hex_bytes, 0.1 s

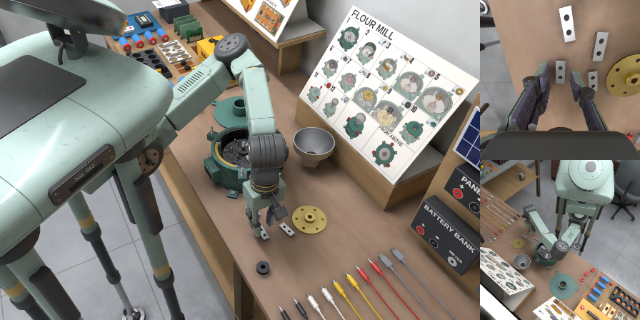R 51 801 568, 1 100 0, 90 -1 44, 30. Base. Camera 1651, 0 71 70, 100 0 0

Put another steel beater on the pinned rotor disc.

7FD80482D800800800C05800800800
